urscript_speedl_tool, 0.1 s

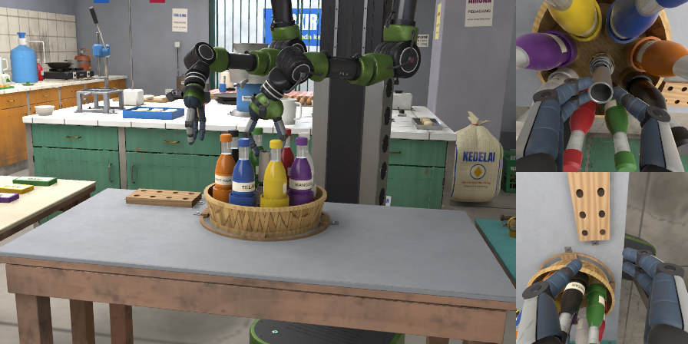R -181 257 1548, 0 100 0, 14 0 99, 58, tips 0 -38 145, 12 37 146, -12 37 147. L 23 266 1384, 0 100 0, -97 0 22, 26, tips 0 22 144, 12 -22 146, -12 -21 146. Base. Camera 1210, 0 23 97, 100 -1 0

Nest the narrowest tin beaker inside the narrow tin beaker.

speedl(in_tool([0.000, 0.000, 0.000, 0.00, 0.00, 0.00]), a=5) # right
rq_move(137) # right
set_thumb([0.000, 0.000, 0.000]) # right
set_index([0.000, 0.000, 0.000]) # right
set_middle([0.000, 0.000, 0.000]) # right
speedl(in_tool([0.011, 0.000, 0.019, 0.09, -0.08, 0.00]), a=5) # left
rq_move(232) # left
set_thumb([0.000, 0.000, 0.000]) # left
set_index([0.000, 0.000, 0.000]) # left
set_middle([0.000, 0.000, 0.000]) # left
set_base([0.000, 0.000, 0.00])
